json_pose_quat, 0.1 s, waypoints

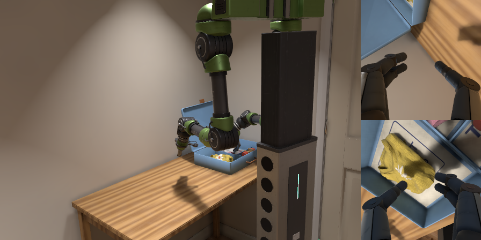R 505 -236 104, 16 15 -98, -57 -79 -21, 51, tips 0 -35 145, 12 34 147, -12 34 147. L 507 119 197, 71 -45 -54, -22 59 -78, 52, tips 0 35 145, 12 -34 146, -12 -34 146. Base. Camera -940 1065 782, 81 -53 -24, -56 -83 -5
{"right": {"position": [0.505, -0.236, 0.104], "rotation": [0.096, -0.945, 0.307, -0.054], "gripper": 0.051, "thumb": [0.000, -0.035, 0.145], "index": [0.012, 0.034, 0.147], "middle": [-0.012, 0.034, 0.147]}, "left": {"position": [0.507, 0.119, 0.197], "rotation": [0.307, -0.268, 0.836, -0.367], "gripper": 0.052, "thumb": [0.000, 0.035, 0.145], "index": [0.012, -0.034, 0.146], "middle": [-0.012, -0.034, 0.146]}, "base": [0.000, 0.000, 0.000]}

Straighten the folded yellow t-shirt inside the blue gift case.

{"right": {"position": [0.505, -0.237, 0.104], "rotation": [0.101, -0.933, 0.342, -0.045], "index": [0.012, 0.034, 0.146], "middle": [-0.012, 0.033, 0.147]}, "left": {"position": [0.500, 0.090, 0.194], "rotation": [0.296, -0.138, 0.881, -0.343]}, "base": [-0.001, 0.000, 0.000]}
